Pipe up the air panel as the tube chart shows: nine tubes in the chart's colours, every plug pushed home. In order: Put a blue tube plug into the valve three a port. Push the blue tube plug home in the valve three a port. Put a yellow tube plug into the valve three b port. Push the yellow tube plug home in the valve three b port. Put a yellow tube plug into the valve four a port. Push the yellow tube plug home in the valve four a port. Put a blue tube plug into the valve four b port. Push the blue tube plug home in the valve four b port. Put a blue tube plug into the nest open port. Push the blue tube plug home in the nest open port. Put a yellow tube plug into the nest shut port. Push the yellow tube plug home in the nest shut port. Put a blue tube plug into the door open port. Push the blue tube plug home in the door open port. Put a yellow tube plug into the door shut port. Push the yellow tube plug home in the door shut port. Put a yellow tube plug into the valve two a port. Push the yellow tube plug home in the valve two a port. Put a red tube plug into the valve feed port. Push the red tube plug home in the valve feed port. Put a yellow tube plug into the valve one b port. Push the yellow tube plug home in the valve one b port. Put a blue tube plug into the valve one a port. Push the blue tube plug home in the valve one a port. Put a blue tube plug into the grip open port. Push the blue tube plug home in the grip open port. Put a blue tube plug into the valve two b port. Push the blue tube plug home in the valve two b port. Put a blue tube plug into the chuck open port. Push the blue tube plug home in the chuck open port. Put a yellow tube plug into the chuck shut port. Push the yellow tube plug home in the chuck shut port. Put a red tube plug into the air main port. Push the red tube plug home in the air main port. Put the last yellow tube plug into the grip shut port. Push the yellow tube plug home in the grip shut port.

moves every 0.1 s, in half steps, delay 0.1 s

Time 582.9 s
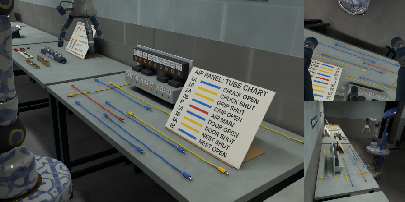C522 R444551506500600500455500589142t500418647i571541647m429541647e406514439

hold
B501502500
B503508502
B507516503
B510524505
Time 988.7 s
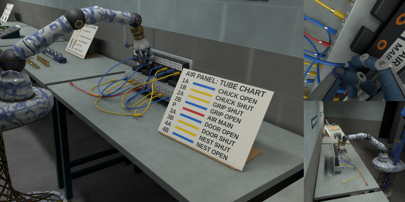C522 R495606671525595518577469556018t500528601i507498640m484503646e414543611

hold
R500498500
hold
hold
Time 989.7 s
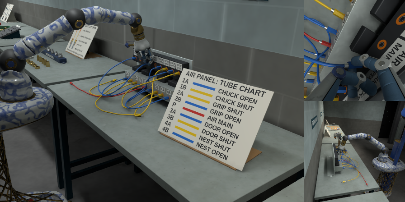C522 R495606671525595518577469556018t500528601i507498640m484504646e414543611

hold
hold
hold
hold
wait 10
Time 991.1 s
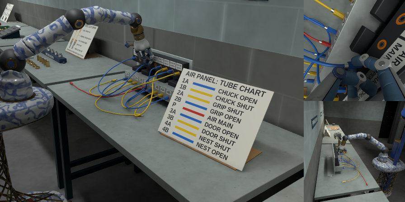C522 R495606671525595518577469556018t500528601i507498640m484504646e414543611

hold
hold
hold
hold
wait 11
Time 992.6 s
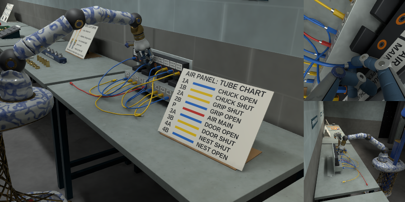C522 R495606671525595518577469556018t500528601i507498640m484504646e414543611

hold
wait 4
R499500503
R498500507
R496500508
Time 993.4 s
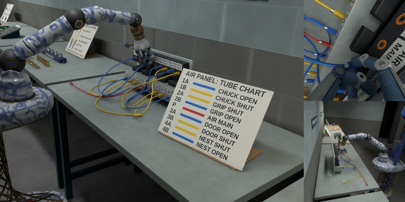C522 R495607671525595518577469556018t500528601i507498640m484503646e414543611

R496500508
R496500508
R496502508
R496502508
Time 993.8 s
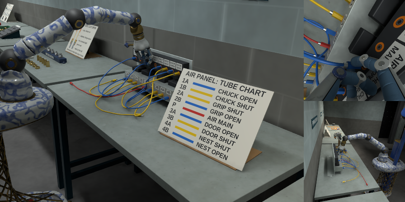C522 R494607672525595518577469555018t500528601i506498640m483501646e414543612

R500500506
hold
R503500503
R506500504
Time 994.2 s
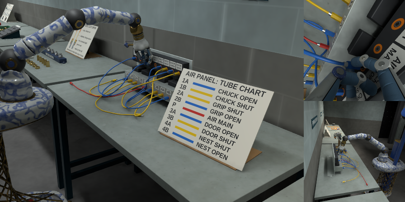C522 R494607673525595518577469555018t500528601i505498640m482500646e414544613

R506500506
R508500506
R508500506
R505500502506500492500t500500501
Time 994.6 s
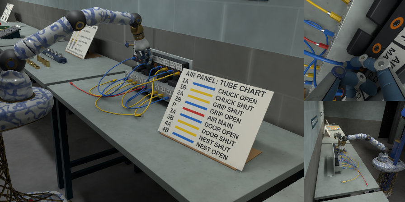C522 R495607674525595518577469555018t500527601i505497639m482499646e414545614

R500502500510500486500t500500494
R497500499507500489500t500499496
R497500499503500497500t500499496
Rt500500501
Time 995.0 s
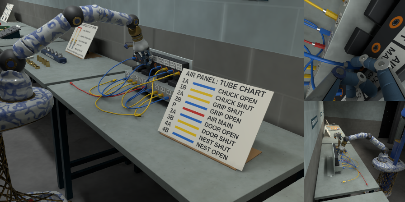C522 R495607674531592522575461554018t500527597i505498639m482500646e412540610

Rt500501503
hold
Rt500501503i505504503m499502499
Rt500501503i511506502m493504500
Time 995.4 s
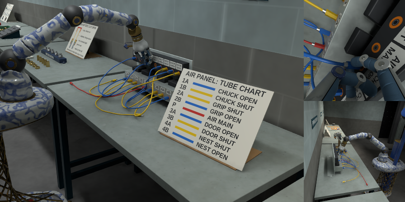C522 R495607674531592523575461554018t500528600i505498640m482500646e412539610

Ri510506501m491505499
Ri510506501m491505500
Rt500500499i508506504m501504501
Ri503505504m506503501
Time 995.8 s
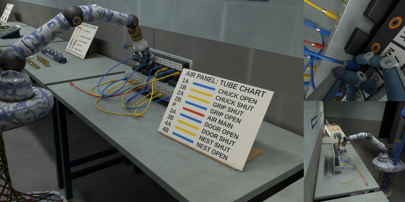C522 R495607674531592523575461554030t500528602i515504641m475504645e412539610

Ri500503504m509503501
Ri498501502
Ri498501501m504502500
Rt500500501m505502500
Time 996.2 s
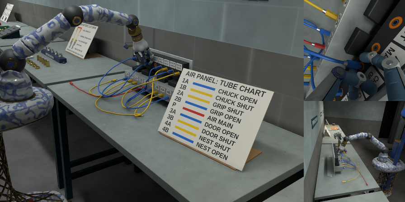C522 R495607674531592523575461554030t500528601i518509646m481508647e412539610

Rm506502500
Rm507502500
Rm508502499
Rm507501498
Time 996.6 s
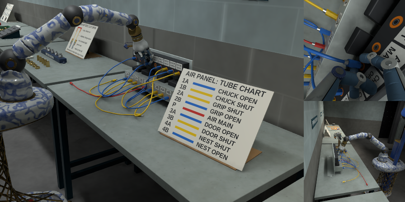C522 R495607673531592523575461554029t500528602i517510646m483510647e412539609

Rm506500497
Rm504500496
Rm502499496
Rm501499497
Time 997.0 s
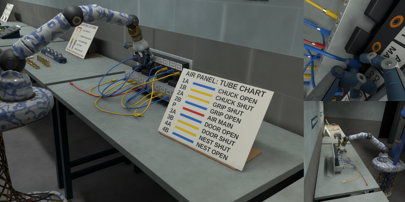C522 R495607673531592523575461554028t500528602i517510646m485510646e412539609

Rm500498498
Rm500498500
R494500496502500495500m500498502
R483500487509500489500m502498502e479460463
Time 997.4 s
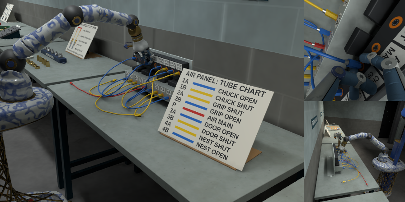C522 R495607674531592523575461554029t500528602i517510646m483509645e412539610

R476502481511500483500m505498502
R475502483511500483500m504500501
R483502489507500489500m503502501
R490500495m502503499
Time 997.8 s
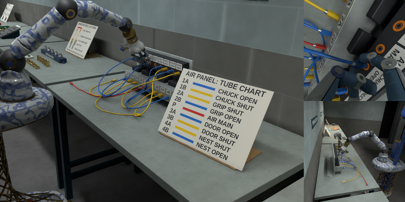C522 R491608671542586529570449550028t500528602i517510646m484508648e405529602

Rm501503497
Rm497503497
Rm496502497
Rm496499498
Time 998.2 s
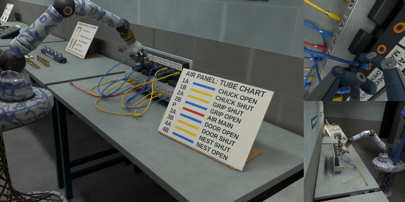C522 R490607670542586529570449550029t500528602i517510646m484511646e405529602

Rm499497500
Rm501498501
Ri498499500m503499502
Ri486492495m513493497
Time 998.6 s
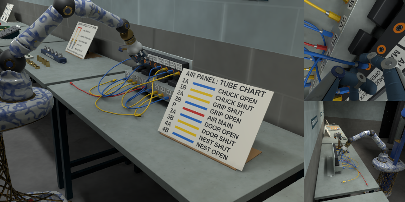C522 R490607670542586530570449550030t500528602i517510646m481510645e405529602

Ri485492494m514493495
Ri485492494m515492494
R500500500i485493492m517493492
Ri484493490m519495490
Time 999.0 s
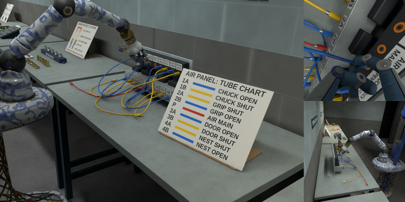C522 R490607670542586529570449550017t500528602i508503644m487504645e405529602

Ri483494489m520497489
hold
Rt500500498
hold
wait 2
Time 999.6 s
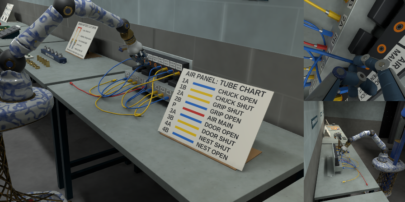C522 R490607670542586529570449550017t500528600i508502644m488503645e405529602

hold
R505500502
R513500506
R520498508
R523498511
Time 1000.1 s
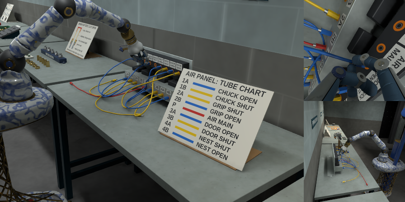C522 R492607671542586529570449550017t500528600i508497642m488499643e406530602

R524498513i482501491m518503491
R524500513i483505493m517506494
R524500515i483508495m516508495
R524502515i481508493m519505492
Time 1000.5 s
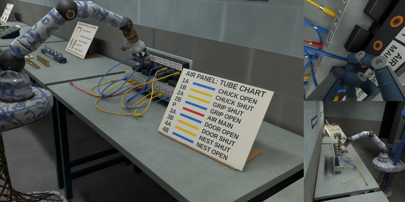C522 R494606672541586529570449550021t500528600i509488639m489496642e408532604

Rt500500501m519504492
Rt500500502i482512495
hold
hold
R517504511
